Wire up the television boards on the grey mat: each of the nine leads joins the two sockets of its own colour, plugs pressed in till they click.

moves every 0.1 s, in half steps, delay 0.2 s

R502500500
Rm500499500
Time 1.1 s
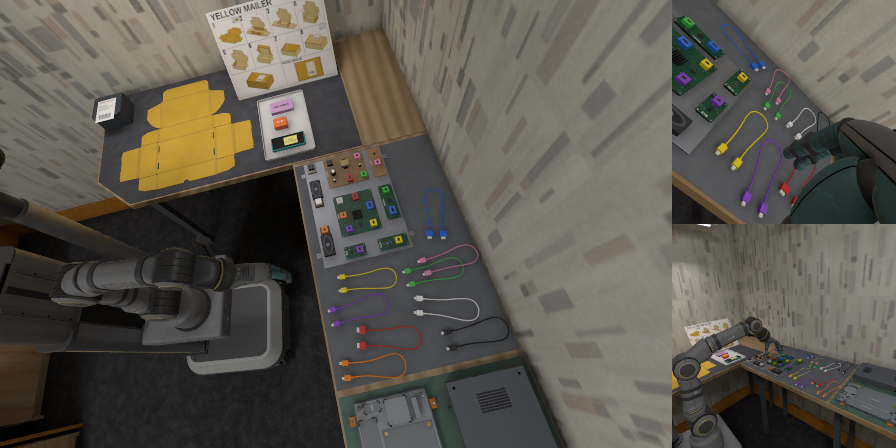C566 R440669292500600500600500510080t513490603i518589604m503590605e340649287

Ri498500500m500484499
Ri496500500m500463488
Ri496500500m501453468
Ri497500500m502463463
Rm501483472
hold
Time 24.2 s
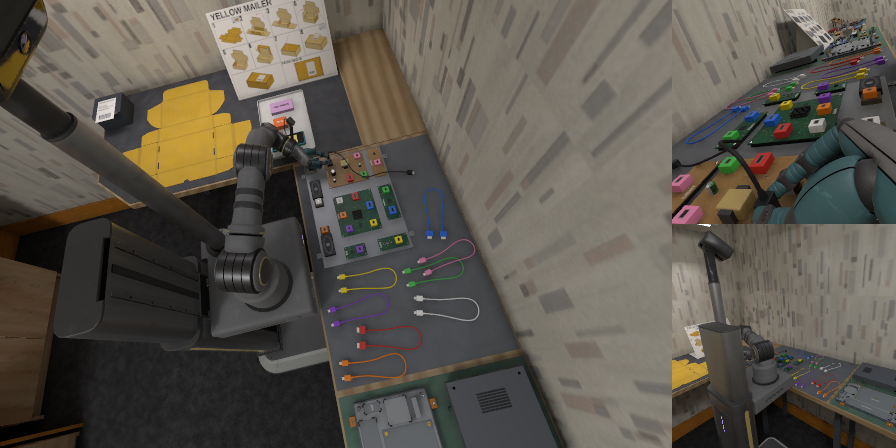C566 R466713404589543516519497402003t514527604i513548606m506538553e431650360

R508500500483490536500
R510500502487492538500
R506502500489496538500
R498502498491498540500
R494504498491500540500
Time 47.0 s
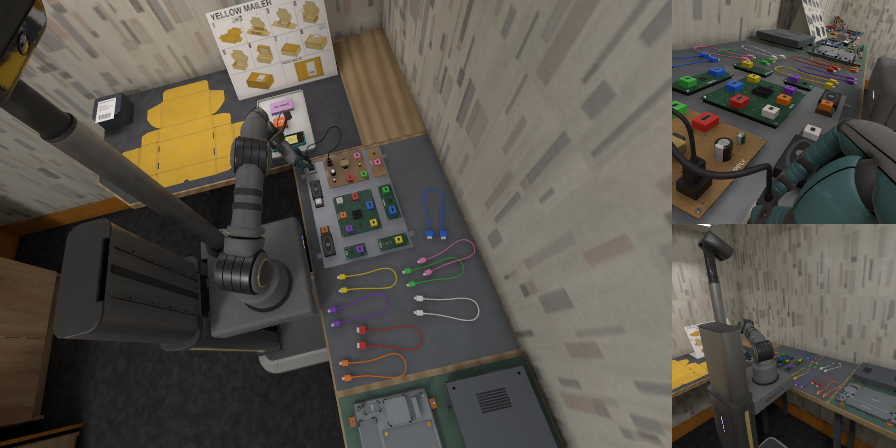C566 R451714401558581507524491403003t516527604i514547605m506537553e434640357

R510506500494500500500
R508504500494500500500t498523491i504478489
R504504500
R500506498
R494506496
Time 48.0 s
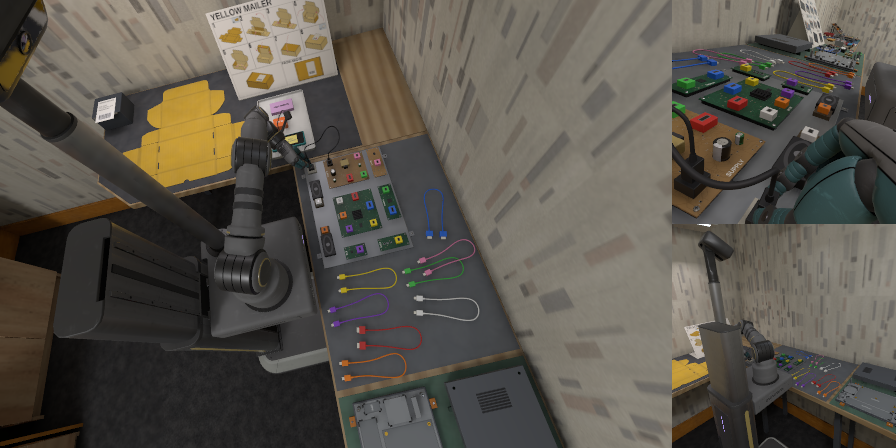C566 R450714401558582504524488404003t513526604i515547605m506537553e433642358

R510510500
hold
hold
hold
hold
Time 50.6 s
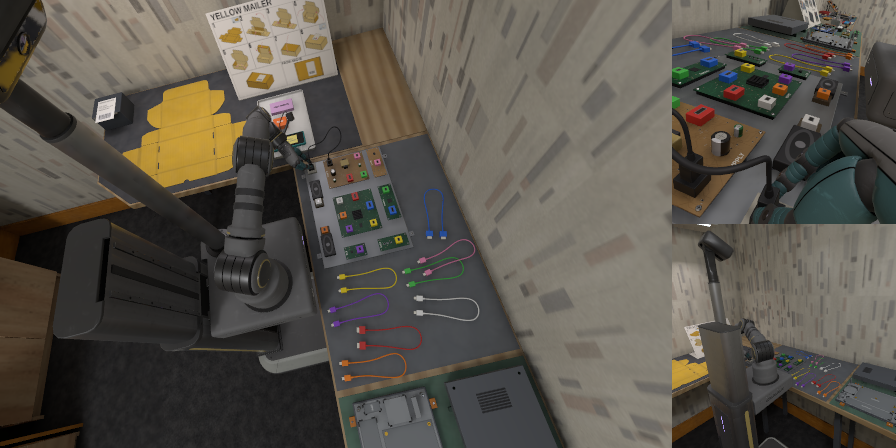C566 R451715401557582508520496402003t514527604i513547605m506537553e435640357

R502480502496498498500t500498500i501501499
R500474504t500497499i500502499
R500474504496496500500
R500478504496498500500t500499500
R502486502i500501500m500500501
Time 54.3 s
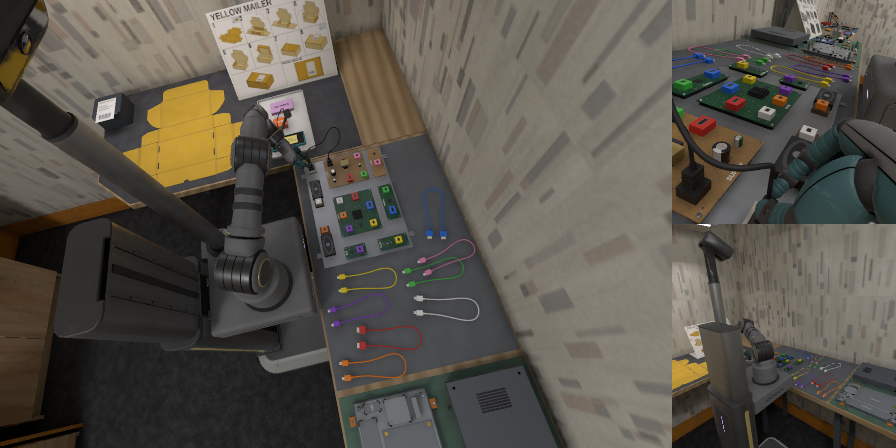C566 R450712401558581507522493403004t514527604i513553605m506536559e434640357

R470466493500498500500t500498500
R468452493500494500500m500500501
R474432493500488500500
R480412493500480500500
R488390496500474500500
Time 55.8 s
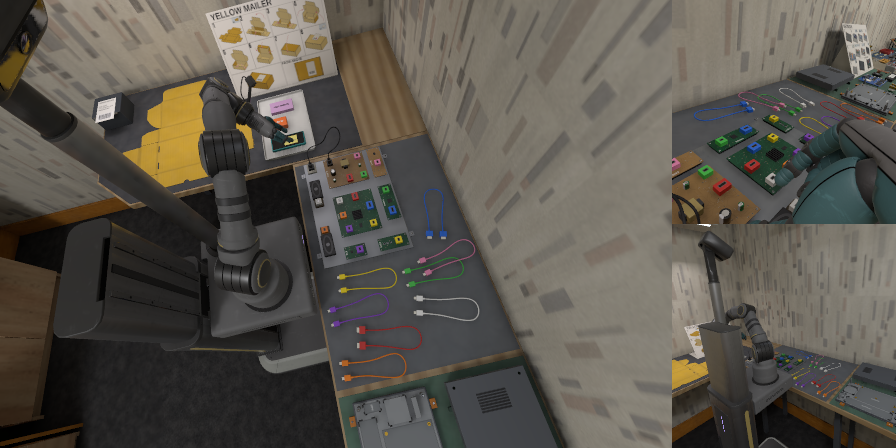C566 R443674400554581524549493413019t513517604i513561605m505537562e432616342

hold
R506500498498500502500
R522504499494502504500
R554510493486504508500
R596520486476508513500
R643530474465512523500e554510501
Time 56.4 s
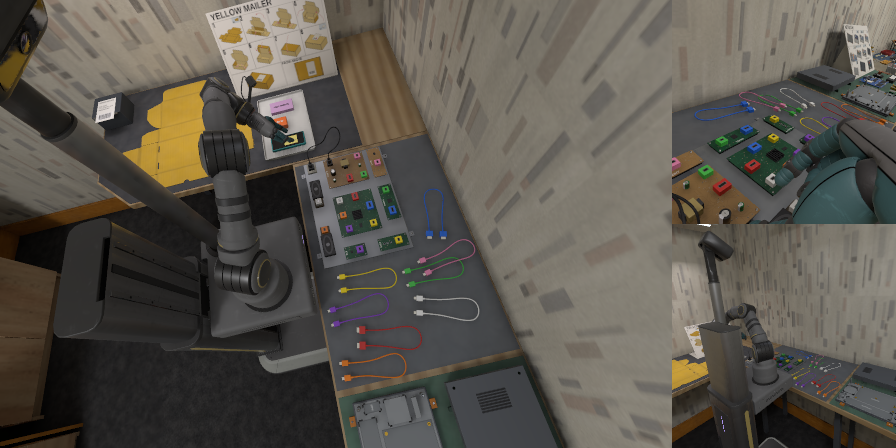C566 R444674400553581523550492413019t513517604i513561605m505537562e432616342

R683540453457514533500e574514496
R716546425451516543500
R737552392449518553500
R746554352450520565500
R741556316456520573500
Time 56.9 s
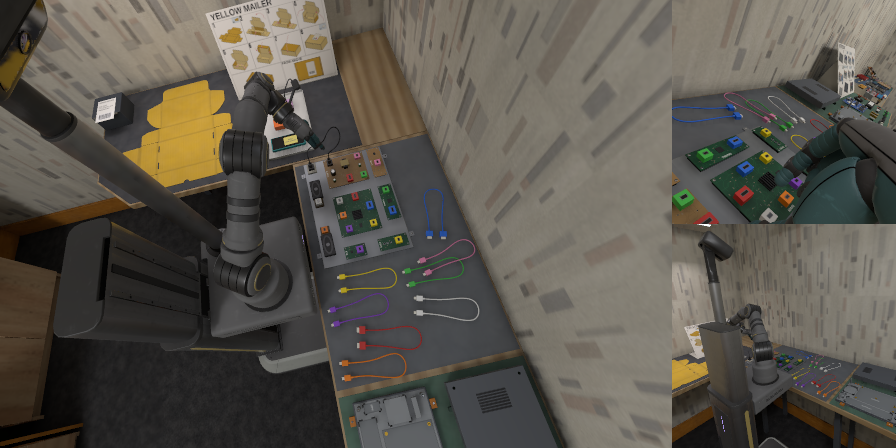C566 R470681394540592499545480413019t513517604i513561605m505537562e443618342

R722554282464520579500
R694552259472518581500
R658546246482518580500
R622540251492516574500
R588534266498514566500
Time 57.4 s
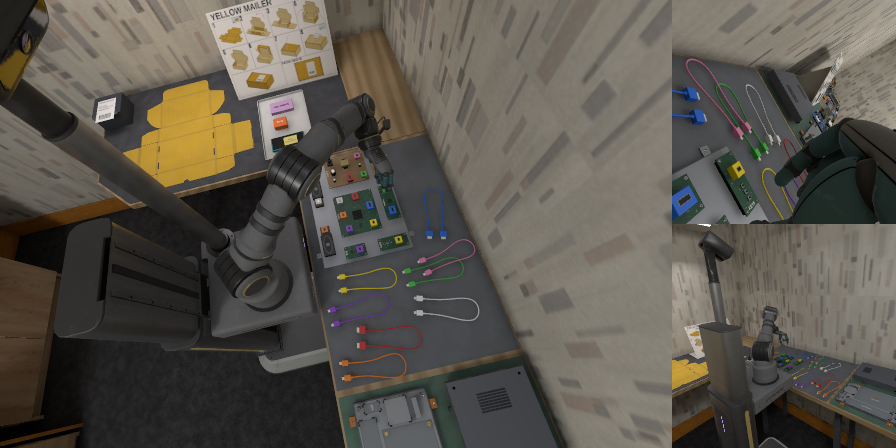C566 R514692358491595469545476414019t513517604i513561605m505537562e468624331

R557526295503512556500e548518417
R534520335505510544500e534514435
R519514384505506530500
R510508432504504518500
hold
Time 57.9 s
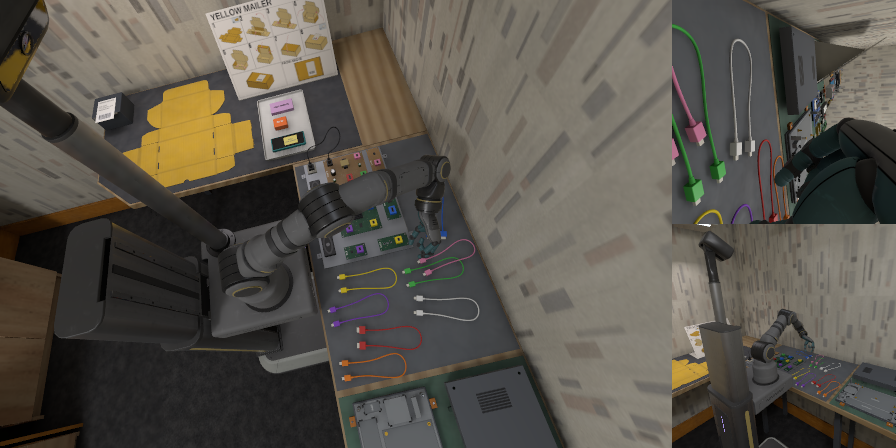C566 R531698314448580470543494410019t513517604i513561605m505537562e481628313

R500500488
hold
hold
hold
hold
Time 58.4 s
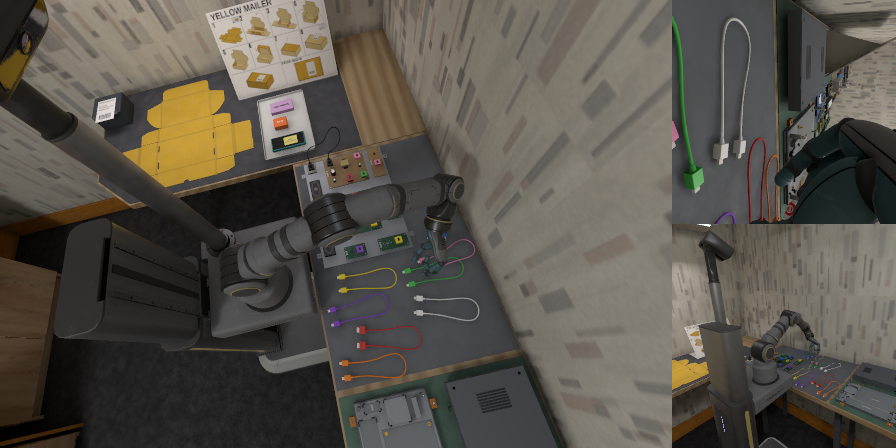C566 R532699305441576472542498409019t513517604i513561605m505537562e483629309

hold
hold
R500500500
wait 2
R502490500
R508480502
R522470505
R534468507
R546488509
R550516511
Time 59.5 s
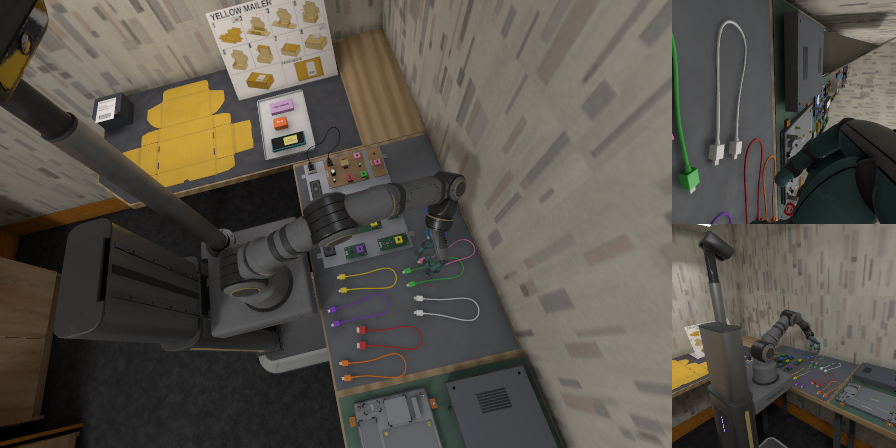C566 R533697306442576472542498409019t513517604i513561605m505537562e483629310

R546556511
R538586509502498500500
R526594505
R516586502
R508564500
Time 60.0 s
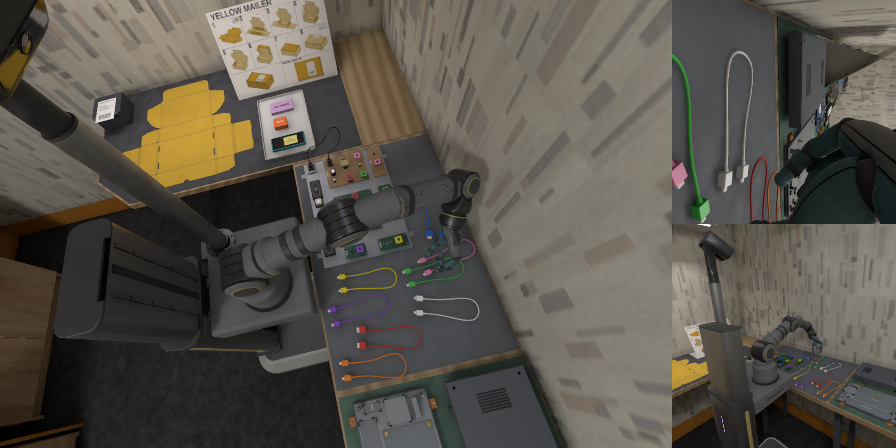C566 R542701308441576472542499409019t513517604i513561605m505537562e488642313

R504542500
R502522500
R500510500
hold
hold
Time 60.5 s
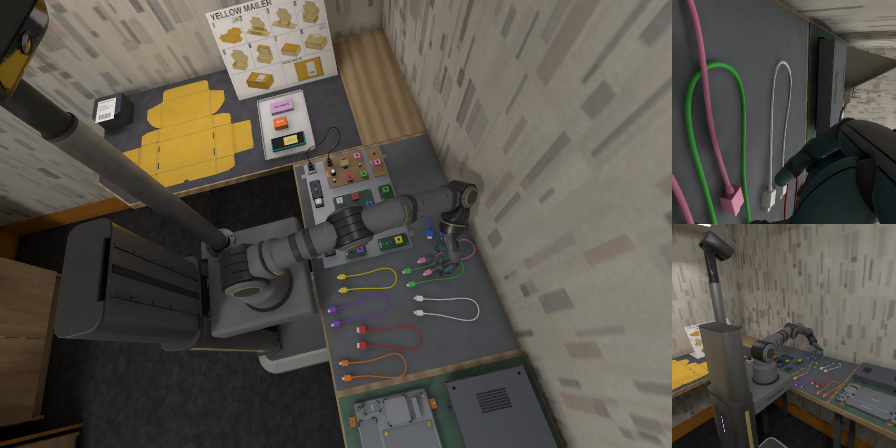C566 R544714308441576472542499409019t513517604i513561605m505537562e490652314

hold
R498518494500502500500t500502500i500499500
R496536492t500505500i500497500
R494544492
R494538494t500504500i500497500
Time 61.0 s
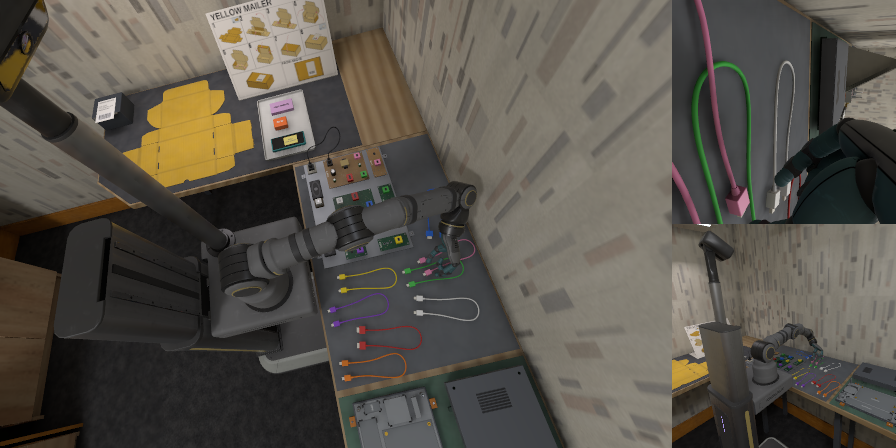C566 R544716308442576472542499409018t513518604i513561605m505537562e490652314

R496524496t500503500i500497500
R498512498502500498500t500503500i500497500
Rt500503500i500497500
Rt500504500i500497500
R500502498500500500500i499497500
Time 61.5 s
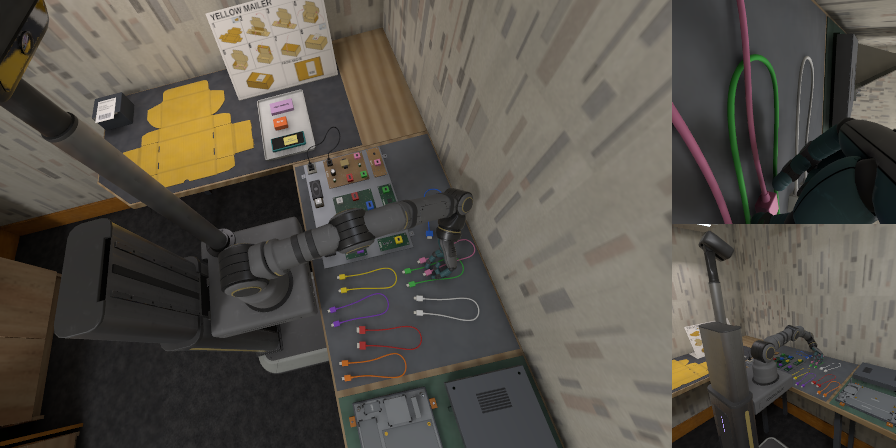C566 R543721307442577473541499409011t513523604i513557605m505537562e491655314

Rt500504500i499497500
Rt500505500i500497500
Rt501506500i501496501
Rt501507499i501496500
Rt501503499i500495500
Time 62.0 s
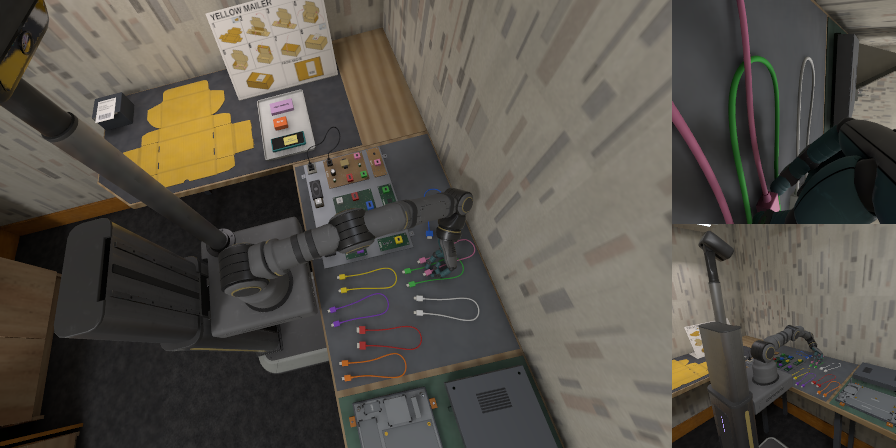C566 R543722308442577473541500409007t512525605i513552605m506537562e491655314

Ri500494500
Rt501508498i500495498
R498496498t502513497i502491497m500500498
R498490498t502518495i502487494m500500497
R498472498500500498500i502488495
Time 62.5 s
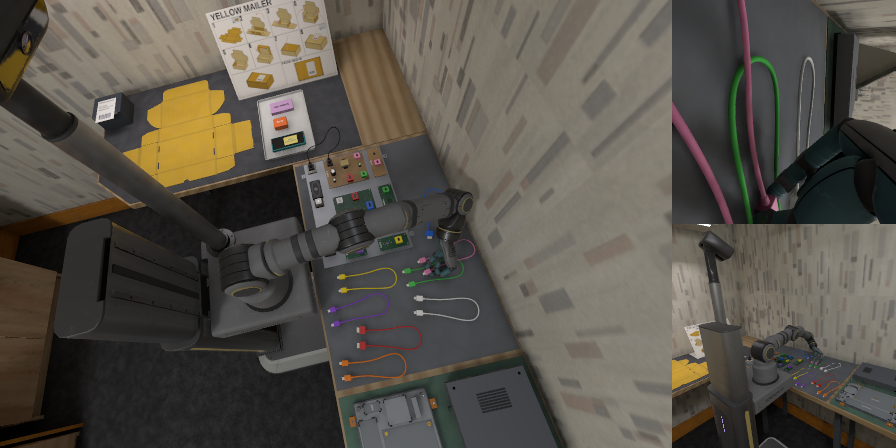C566 R543722307442577473541500409005t512525605i513548606m506537562e491655314

R496448500502500496500m500500497
R492420502504502490500
R488396506506502484500m500500497
R482376508509504478500e456374483
R476362509511504472500
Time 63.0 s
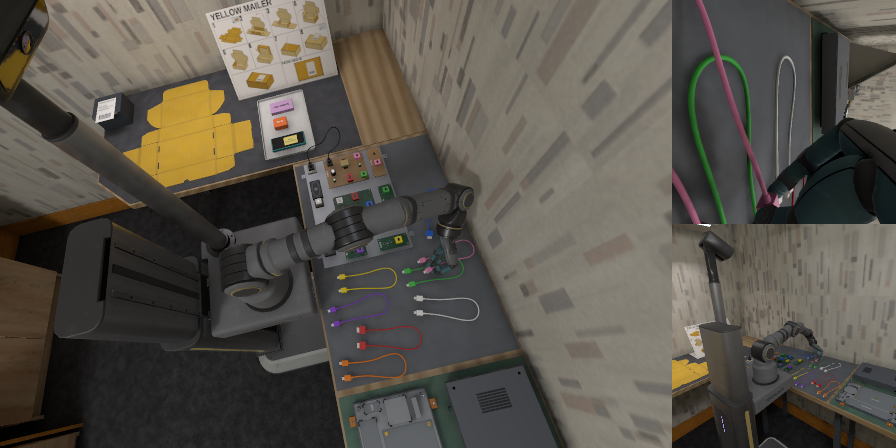C566 R542713308444579474541499409003t512528605i513549605m506537558e490648313

R472354511513506468500m500500498
R472350511513506466500
R476350511513506464500
R482350514513504464500m500500498
R488352518513504464500
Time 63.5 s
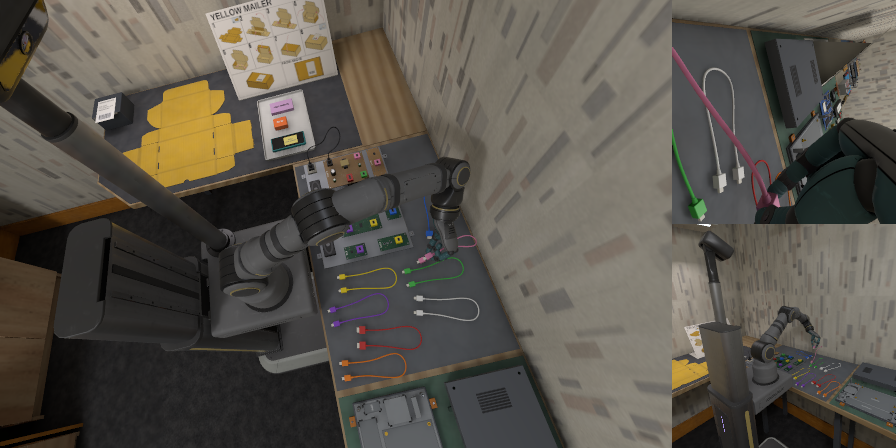C566 R538686310461590482538498408003t512528605i513549605m506537555e479623308

R491358522513504466500
R495370530513506466500
R495390540513506466500
R493416550513506466500
R490444562513504466500
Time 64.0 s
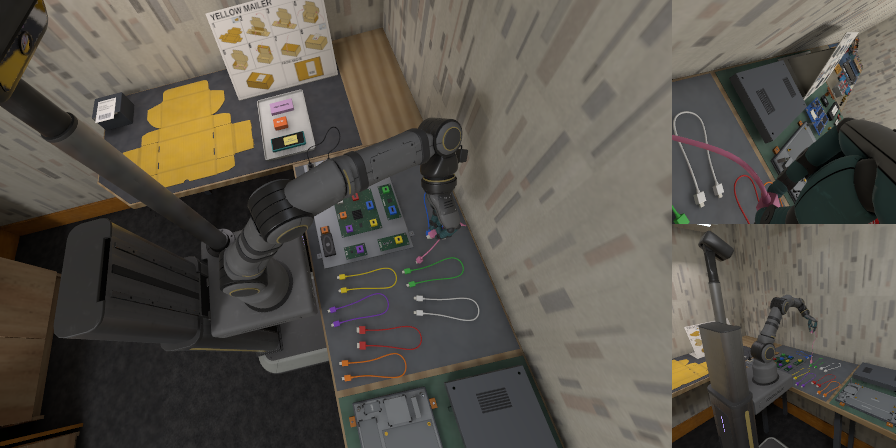C566 R537659315484598491535498406003t512528605i513549605m506537554e465609305

R486470570513504466500
R482488578513504466500
R478502581513504466500
R472510585513504466500
R466520585513504468500
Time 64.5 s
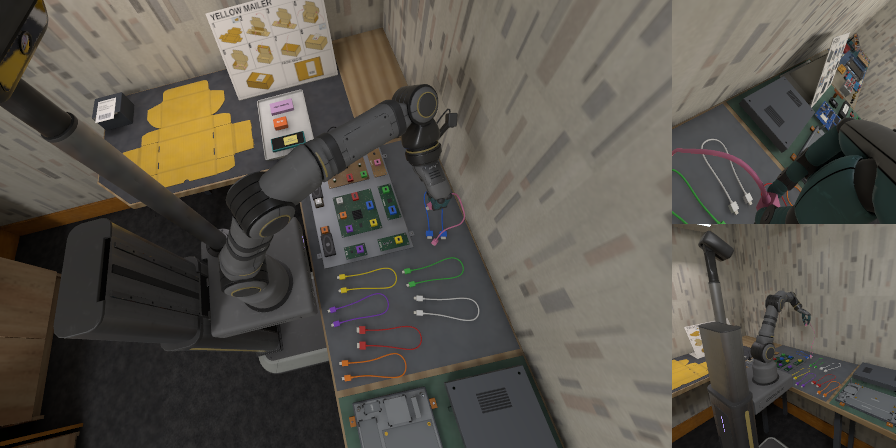C566 R535650328507600500531498405003t512528605i513549605m506537554e458605307

R460532583511504472500
R456542581511502476500
R454554579509502478500
R454560577509502478500
R454566577509504478500
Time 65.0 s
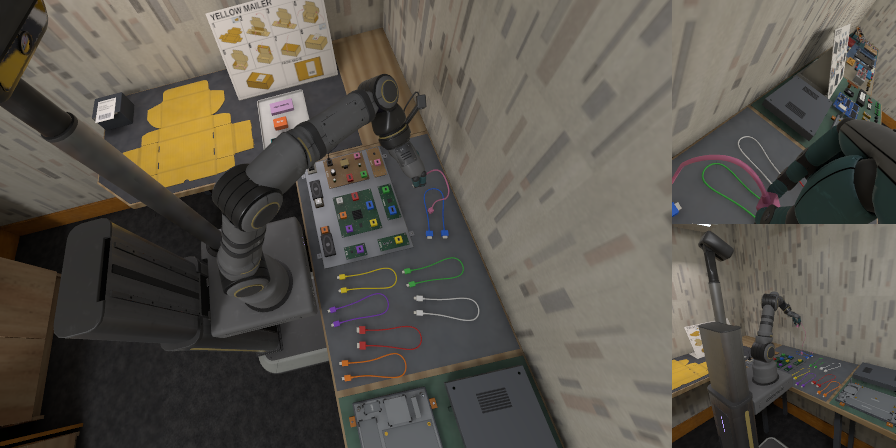C566 R529655345527596507529499404003t511528605i513549605m506537554e453603309

R454568579511504474500
R454570583511504472500
R454572589513504468500
R456572595513504466500
R457570601515504466500
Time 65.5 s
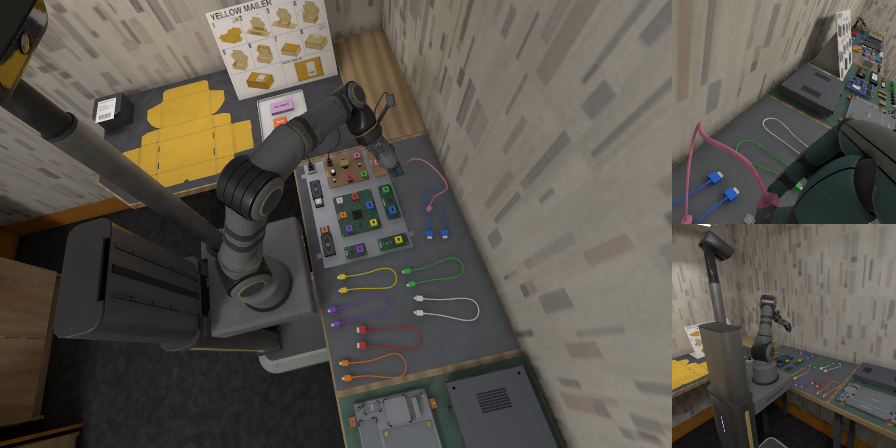C566 R520668361543590512526500403003t511528605i513549605m506537554e453604315

R457568605515504466500
R461568605515504466500
R465570605513504466500
R471578601511502470500
R476588593509502476500
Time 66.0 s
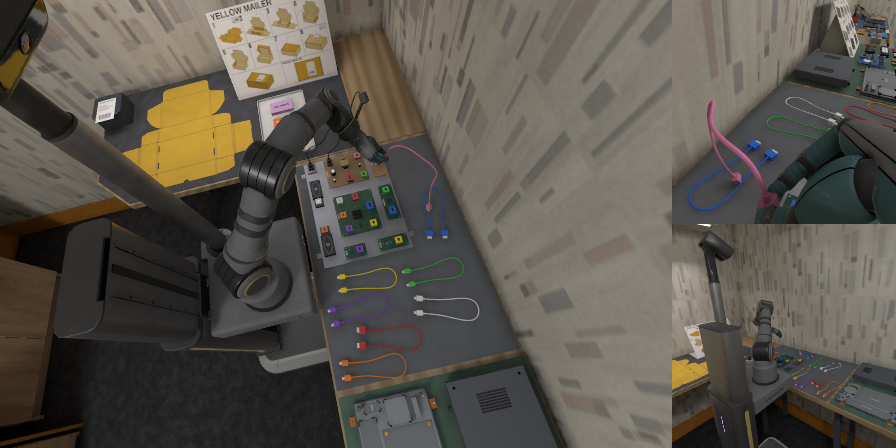C566 R512682382563576517523503403003t511528605i513549605m506537554e456613329

R480598578506502482500
R483602558
R487596538504500494500
R493580520
R496560510
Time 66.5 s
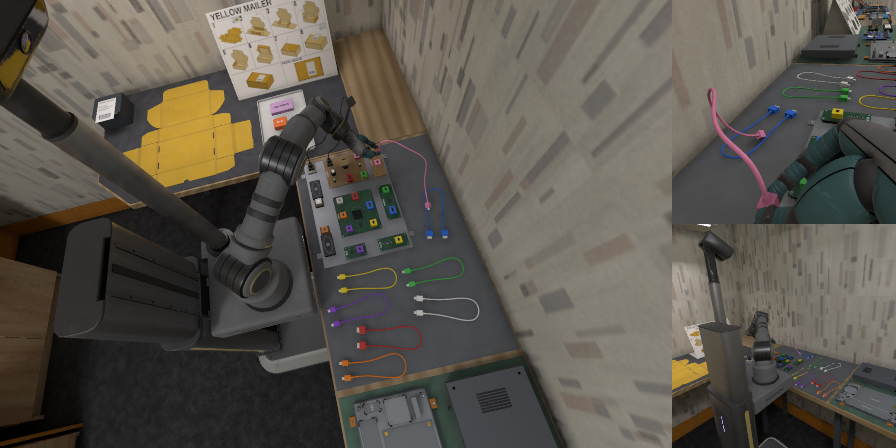C566 R508699399573566519522504403003t511528605i513549605m506537554e456631346

R498540502
R500522500
R500512498
hold
hold
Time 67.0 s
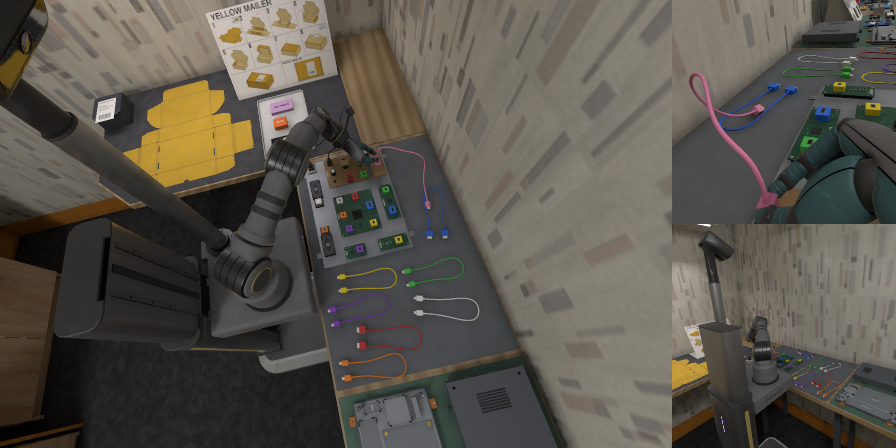C566 R507710401573565520522505403003t511528605i513549605m506537554e456639350

hold
hold
hold
R502498498
hold
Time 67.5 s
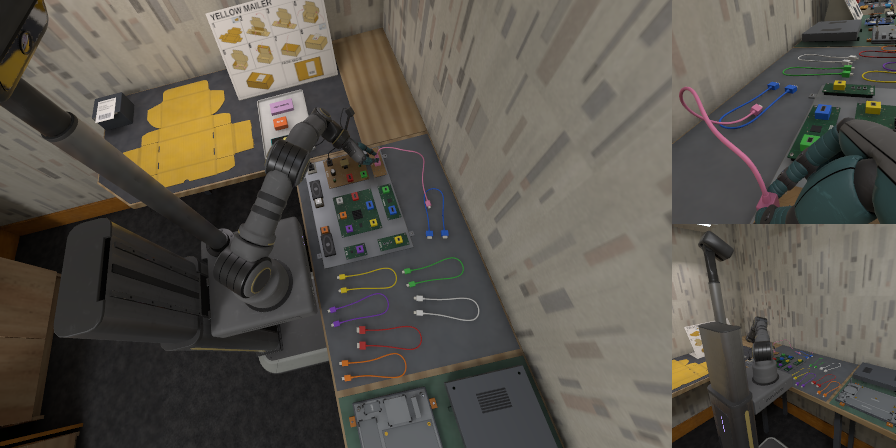C566 R507710401573565520522505403003t511528605i513549605m506537554e456640351

R502498496
hold
hold
hold
hold
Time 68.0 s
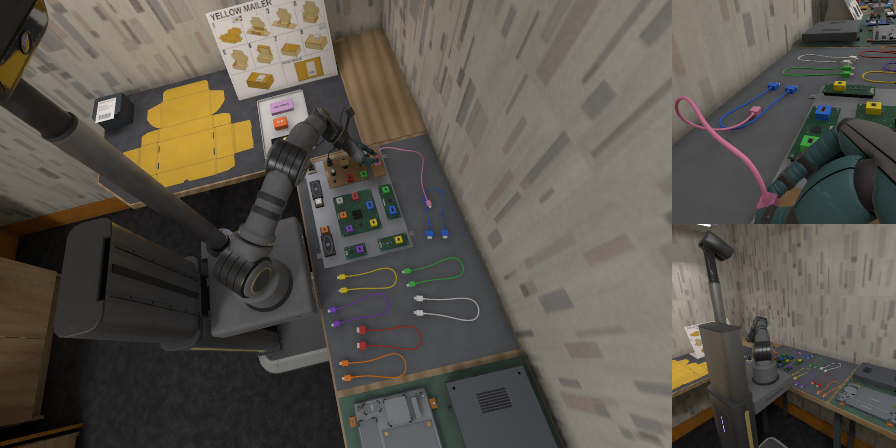C566 R508710401573565520522505403003t511528605i513549605m506537554e456640350

hold
hold
R500504502500504498500
R500508504498508496500
R500512504
R502512502
